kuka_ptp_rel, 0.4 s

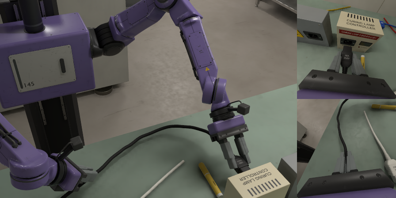R joints 123 1 31 65 42 -81 100, 542 45 59, -30 63 -72, 91 42 0, 9. L joints 150 38 -2 94 -61 -7 -152, 660 438 69, 77 2 -63, 2 -100 0, 33. Torso joints 622. Camera 1137 -20 777, -73 29 -62, 37 93 0

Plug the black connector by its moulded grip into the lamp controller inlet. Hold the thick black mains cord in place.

R: PTP_REL {A1 0.93, A2 0.39, A3 -0.14, A4 1.71, A5 -0.19, A6 2.23, A7 -1.00}
R: GRIP(0.4)
L: PTP_REL {A1 -3.94, A2 1.88, A3 4.91, A4 -4.56, A5 1.07, A6 -3.31, A7 -1.42}
L: GRIP(23.1)
